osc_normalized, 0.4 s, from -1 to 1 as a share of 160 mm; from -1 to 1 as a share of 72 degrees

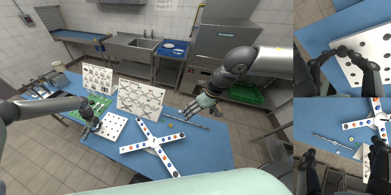R 397 -323 335, 0 0 -100, 0 100 0, 126, tips 0 -75 145, 23 74 147, 0 74 147, -23 74 147. L 521 345 40, -5 7 -100, 61 -79 -8, 24, tips 0 22 145, 23 -102 130, 0 -20 147, -23 -99 132. Base. Head -7 47. Camera 134 -10 780, 68 -8 -73, -12 -99 0

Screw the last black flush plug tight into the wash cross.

[0.000, 0.000, 0.000, 0.000, 0.000, 0.000, -1.00, 0.000, 0.000, 0.000, 0.000, 0.000, 0.000, 0.000, 0.000, 0.000, 0.000, 0.000, 0.000, 0.002, 0.004, 0.059, 0.000, 0.000, 0.000, 0.87, 0.000, -0.021, -0.006, 0.000, 0.050, 0.039, 0.000, 0.028, -0.013, 0.000, 0.047, 0.040, 0.000, 0.000, 0.000, 0.000, 0.000]
